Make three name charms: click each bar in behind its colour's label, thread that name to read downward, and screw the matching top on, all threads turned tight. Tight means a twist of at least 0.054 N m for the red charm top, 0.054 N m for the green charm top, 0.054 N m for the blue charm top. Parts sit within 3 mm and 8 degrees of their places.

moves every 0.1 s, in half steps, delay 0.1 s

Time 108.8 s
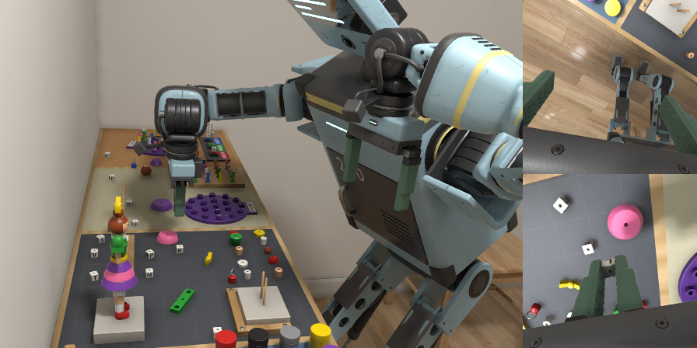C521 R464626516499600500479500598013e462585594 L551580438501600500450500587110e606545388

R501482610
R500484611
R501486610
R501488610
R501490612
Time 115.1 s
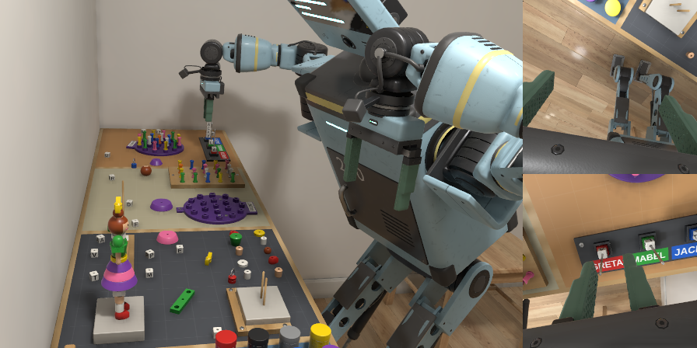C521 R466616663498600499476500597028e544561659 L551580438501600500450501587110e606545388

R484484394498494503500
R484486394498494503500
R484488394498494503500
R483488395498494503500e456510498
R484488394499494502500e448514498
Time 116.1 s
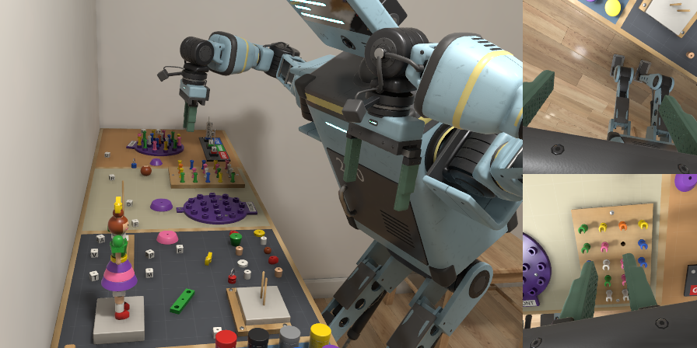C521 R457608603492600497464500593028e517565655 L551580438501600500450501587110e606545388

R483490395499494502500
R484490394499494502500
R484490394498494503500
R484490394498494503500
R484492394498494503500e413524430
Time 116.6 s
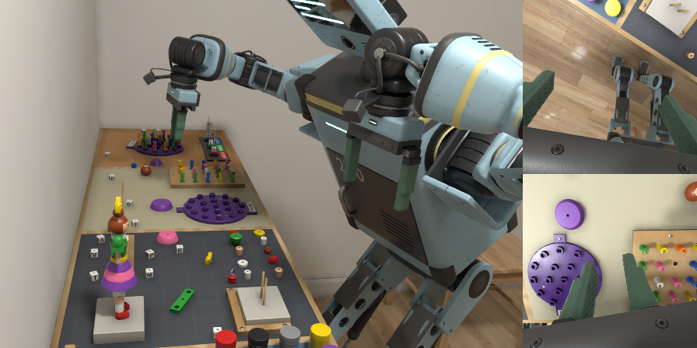C521 R452606577490599496459500591028e496571645 L551580438501600500450501587110e606545388

R484492394498494503500
R484490394499494504500
R485492395499494504500
R484492394498494503500
R484492394498494503500e448496407
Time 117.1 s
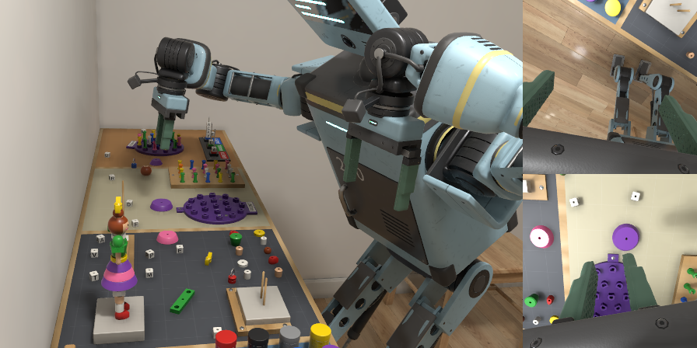C521 R448603548488599495454499589028e474577622 L551580438501600500450501587110e606545388

R485494392498492503500e458480411
R484492394498492503500e464478406
R484492394498494503500e472474409
R485494395498494503500e479476410
R485494395498494503500e484482406
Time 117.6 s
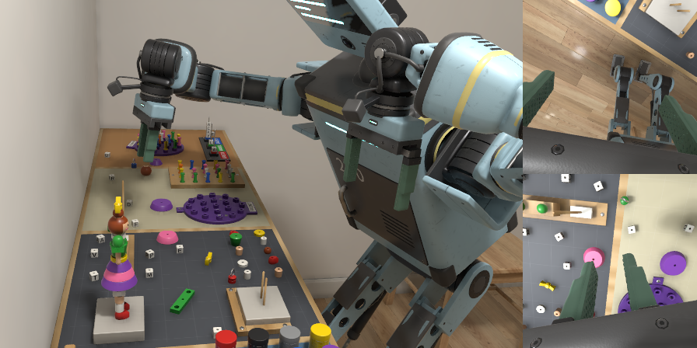C521 R443601516485599492448499586028e461571592 L551580438501600500450501587110e606545388

R485496392498494503500
R485496392498494503500
R484496394498494503500
R483500395498494503500
R482510402498494503500
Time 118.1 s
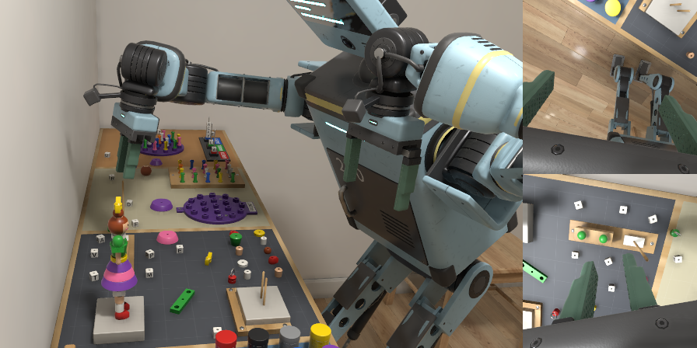C521 R438600486484598490444499583028e461569564 L551580438501600500450501587110e606545388

R484528414498494503500
R483562444
R481592475e504538485
R480604490e502552497
R482600491
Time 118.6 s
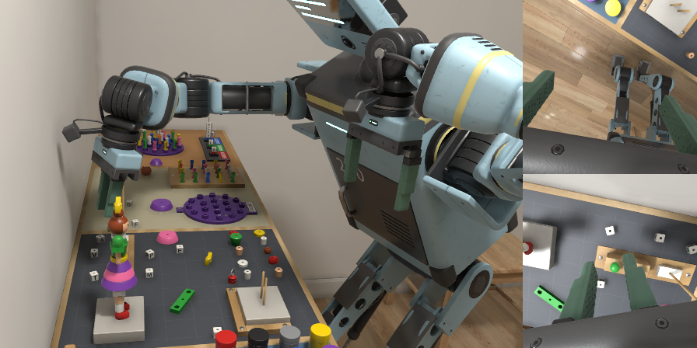C521 R433618473483598489442499581028e463576552 L551580438501600500450501587110e606545388

R485586491
R489564491
R495536496
hold
hold
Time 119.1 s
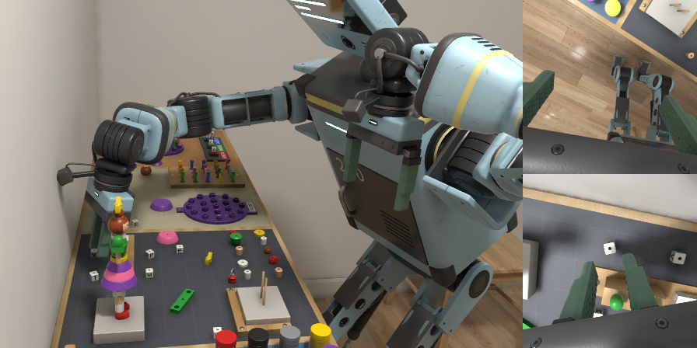C521 R431632471482598489442499581028e465584550 L551580438501600500450501587110e606545388

hold
R495520496
R492542494
R492552494500498500500
R491548495
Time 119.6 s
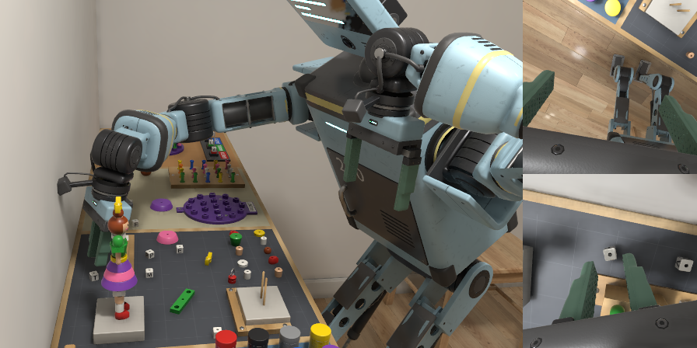C521 R430640470483598489441499581028e466588549 L551580438501600500450501587110e606545388

R494536495
R498524496
R498512499
hold
hold
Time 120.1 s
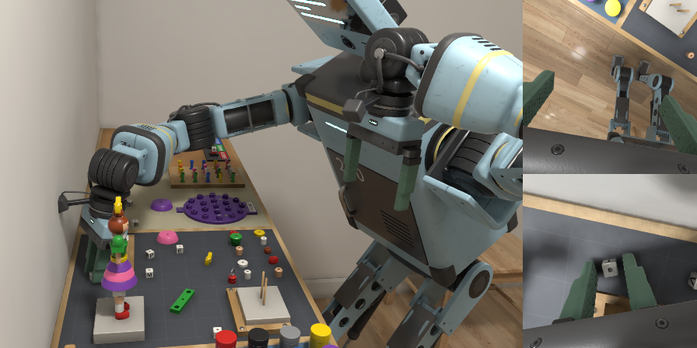C521 R429645470482598489441499581028e467590547 L551580438501600500450501587110e606545388

R500498500500500500479
hold
hold
hold
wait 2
R502466504
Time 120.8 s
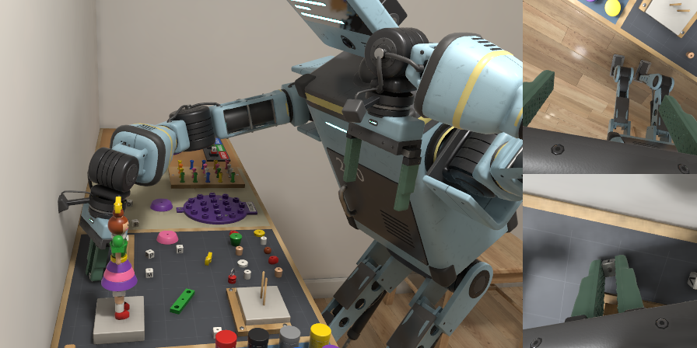C521 R429645470482598489441499581013e467590547 L551580438501600500450501587110e606545388

R505430509500502500500
R507408521498504499500e483454525
R508406532500506500500e483454535
R509406547500506500500e480454545
R513416561501506498500
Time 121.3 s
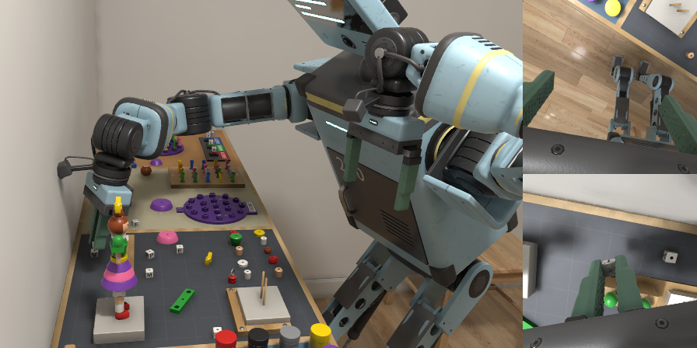C521 R430625475482598488444499583013e463580556 L551580438501600500450501587110e606545388

R515424572501506498500
R517432579501506498500
R519442586501506498500
R520448592500506500500
R519456596500506500500
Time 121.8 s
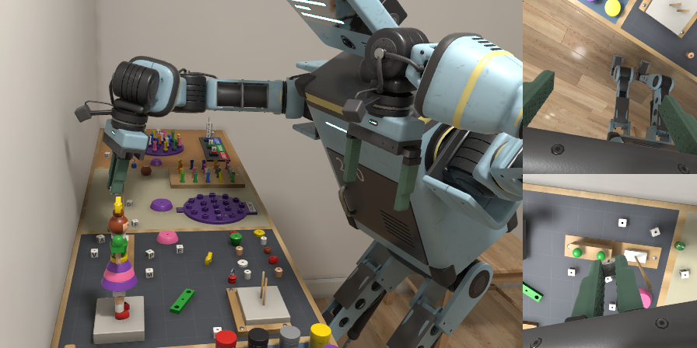C521 R435606496481598489448499586013e460574576 L551580438501600500450500587110e606545388

R519460599501506498500
R521464600501506498500e511484590
R521468600501506498500e518482595
R521472600501506498500e525474598
R521476603501506498500e532476599
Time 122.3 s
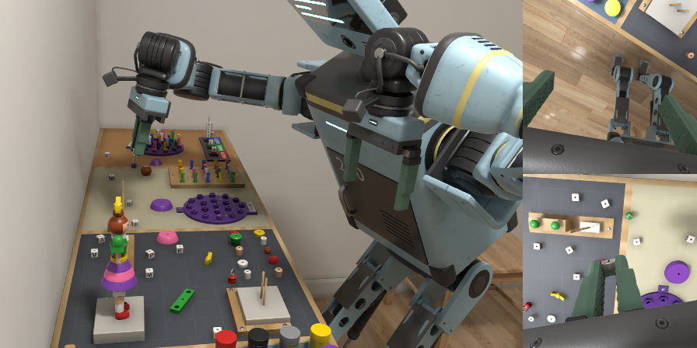C521 R441596522481598490453500588013e463569601 L551580438501600500450501587110e606545388

R523478604
R523482604501504498500
R521486603501506498500
R520486604500508500500
R522488606500506500500
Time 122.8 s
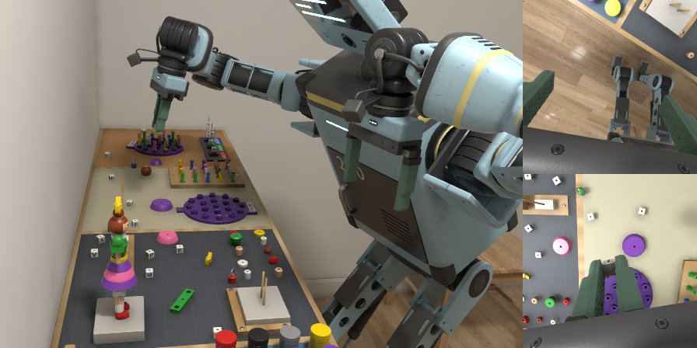C521 R447591548481598491457500590013e473568621 L551580438501600500450501587110e606544388

R523492604501506498500
R523494604501506498500
R522496606501506498500
R522498606500506500500
R523500604500506500500e591508558
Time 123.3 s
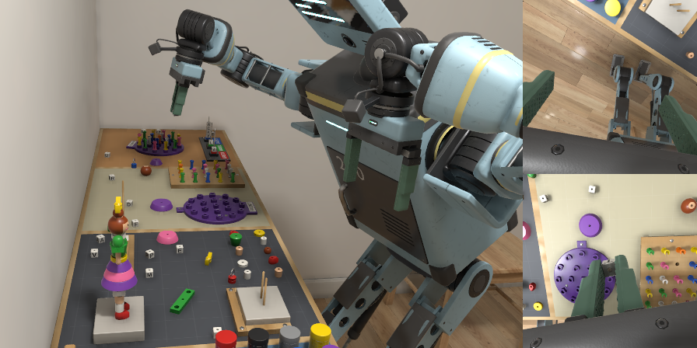C521 R454589579481598492463500593013e499568647 L551580438501600500450500587110e606544388

R523502604500506500500
R521504603501506498500
R521508603501506498500
R521512603500506500500e600494527
R523514604500506500500e607486522
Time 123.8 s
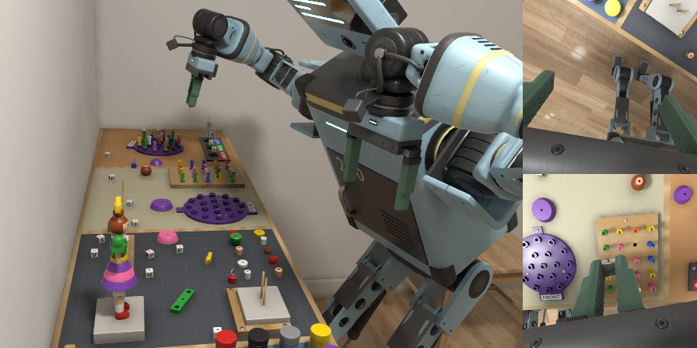C521 R460590605481598492467501594013e520570657 L551580438501600500450500587110e606545388

R523514604502506501500e596492514
R521518603502506501500e581504507
R520524602500506500500e569512503
R520530602500506500500
R519534599501506498500
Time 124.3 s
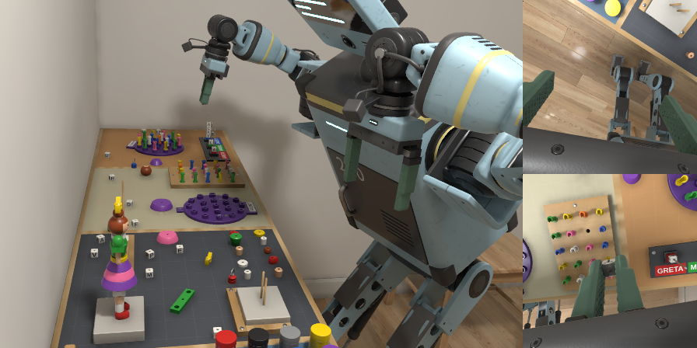C521 R467596635480598493473502596013e548570660 L551580438501600500450501587110e606545388

R520540594503506500500
R520550589502506501500e539518495
R517562579500506500500
R514570564500506500500
R508568539
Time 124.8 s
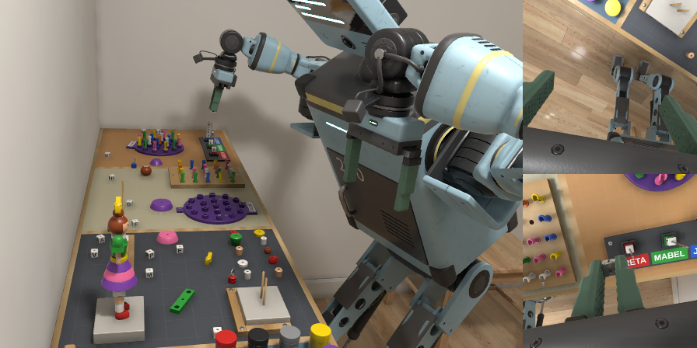C521 R472610659480598494478502598013e558574659 L551580438501600500450501587110e606545388

R505556516
R502532504e504516498
R500510500500502500500e500512500
Re497504500
hold
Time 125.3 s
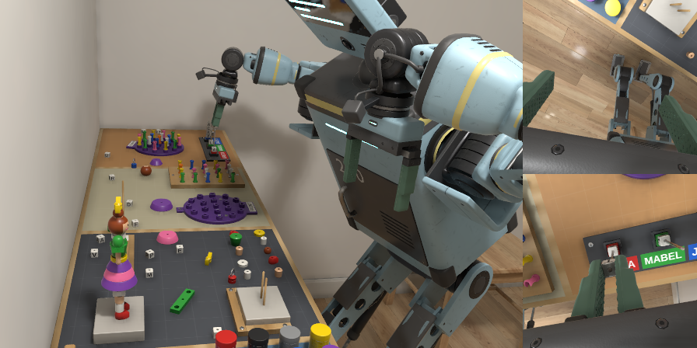C521 R473620663480598495480501598013e560577658 L551580438501600500450501587110e606545388

R500500500
hold
hold
R500506500
R502510501503500500500
